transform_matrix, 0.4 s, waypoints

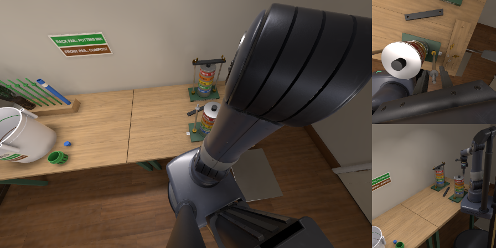R 265 -224 1076, 0 0 -100, 27 -96 1, 29. Base. Head -23 61. Camera 1 128 1555, 45 -19 -87, -38 -92 0
matrix: 0.963 0.271 0.005 0.265 0.271 -0.963 -0.005 -0.224 0.003 0.006 -1.000 1.076; gripper: 0.029
base: 0.000 0.000 0.000
head: -0.394 1.059

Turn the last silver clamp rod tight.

matrix: 0.336 0.942 0.002 0.265 0.942 -0.336 -0.006 -0.224 -0.005 0.004 -1.000 1.076
